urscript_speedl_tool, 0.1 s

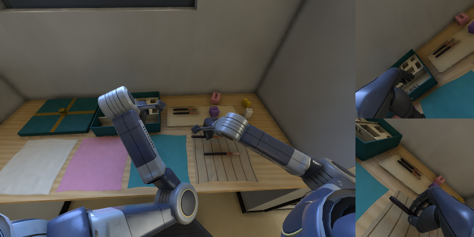R 137 517 359, -1 100 0, -8 0 100, 7, tips 15 35 124, 21 58 125, 4 57 125, -13 54 121, -27 54 109. L -138 427 363, 0 100 0, 5 0 -100, 96, tips 15 12 123, 21 -106 124, 4 -106 125, -13 -107 122, -28 -104 102. Base. Camera 1416, 0 74 67, 100 0 0

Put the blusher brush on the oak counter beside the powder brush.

speedl(in_tool([-0.076, -0.152, 0.000, 0.00, 0.00, 0.00]), a=5) # right
rq_move(255) # right
set_thumb([0.000, 0.000, 0.000]) # right
set_index([0.000, 0.000, 0.000]) # right
set_middle([0.000, 0.000, 0.000]) # right
set_ring([0.000, 0.000, 0.000]) # right
set_little([0.000, 0.000, 0.000]) # right
speedl(in_tool([0.000, 0.000, 0.000, 0.00, 0.00, 0.00]), a=5) # left
rq_move(0) # left
set_thumb([0.000, 0.000, 0.000]) # left
set_index([0.000, 0.000, 0.000]) # left
set_middle([0.000, 0.000, 0.000]) # left
set_ring([0.000, 0.000, 0.000]) # left
set_little([0.000, 0.000, 0.000]) # left
set_base([0.000, 0.000, 0.00])
